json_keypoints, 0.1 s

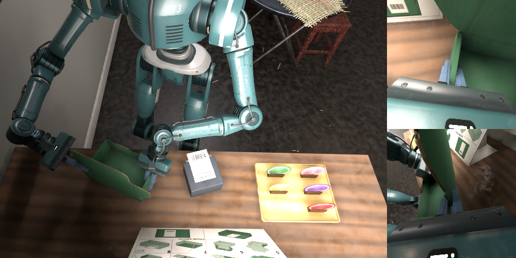R 547 -91 149, 2 81 -58, 100 -2 -1, 7. L 509 94 27, 63 -7 -78, -10 -99 1, 9. Base. Camera 755 301 939, -50 -12 -86, -30 95 5
{"right": {"points": [545.1, -188.3, 219.1, 533.5, -90.3, 149.5, 560.4, -91.0, 149.3]}, "left": {"points": [433.3, 102.0, 120.2, 507.1, 79.2, 27.3, 510.2, 108.0, 27.1]}, "base": [0.0, 0.0, 0.000]}

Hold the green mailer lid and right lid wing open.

{"right": {"points": [546.3, -188.2, 218.2, 538.2, -90.3, 148.5, 558.2, -90.8, 148.3]}, "left": {"points": [432.2, 102.7, 113.2, 506.2, 72.9, 20.9, 511.2, 116.6, 21.3]}, "base": [0.0, -0.1, 0.000]}
